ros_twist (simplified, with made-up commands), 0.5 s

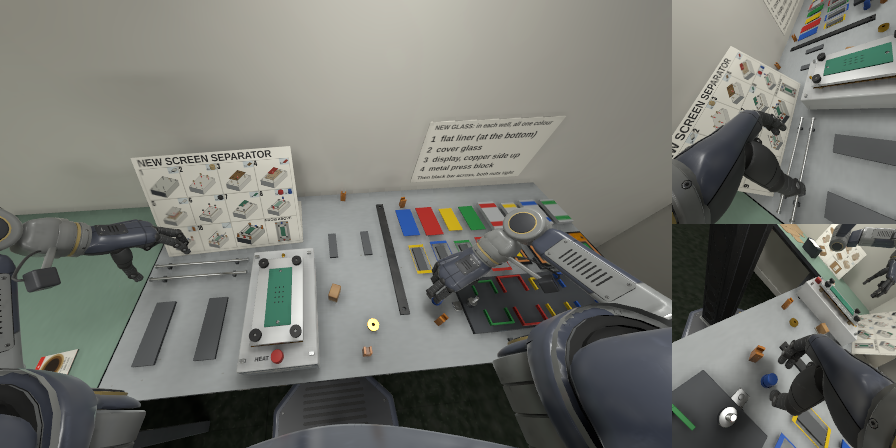R 297 -310 60, 0 0 -100, -26 97 0, 42, tips 14 18 124, 24 76 125, 7 76 125, -10 40 66, -21 39 59. L 393 359 173, 0 0 -100, -65 76 0, 86, tips 15 4 125, 23 -97 126, 7 -97 125, -10 -40 66, -22 -39 60. Base. Head -6 52. Camera 107 -8 622, 62 -6 -78, -10 -99 0

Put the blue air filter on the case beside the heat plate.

right_twist: {linear: {x: 0.000, y: 0.001, z: -0.001}, angular: {x: 0.00, y: 0.00, z: 0.00}}
right_gripper: {position: 0.042}
right_thumb: {thumb_x: 0.000, thumb_y: 0.000, thumb_z: 0.000}
right_index: {index_x: 0.000, index_y: 0.000, index_z: 0.000}
right_middle: {middle_x: 0.000, middle_y: 0.000, middle_z: 0.000}
right_ring: {ring_x: 0.000, ring_y: 0.000, ring_z: 0.000}
right_little: {little_x: 0.000, little_y: 0.000, little_z: 0.000}
left_twist: {linear: {x: 0.000, y: 0.000, z: 0.000}, angular: {x: 0.00, y: 0.00, z: 0.00}}
left_gripper: {position: 0.086}
left_thumb: {thumb_x: 0.000, thumb_y: 0.000, thumb_z: 0.000}
left_index: {index_x: 0.000, index_y: 0.000, index_z: 0.000}
left_middle: {middle_x: 0.000, middle_y: 0.000, middle_z: 0.000}
left_ring: {ring_x: 0.000, ring_y: 0.000, ring_z: 0.000}
left_little: {little_x: 0.000, little_y: 0.000, little_z: 0.000}
cmd_vel: {linear: {x: 0.000, y: 0.000}, angular: {z: 0.000}}
head: {pan: 0.00, tilt: 0.00}
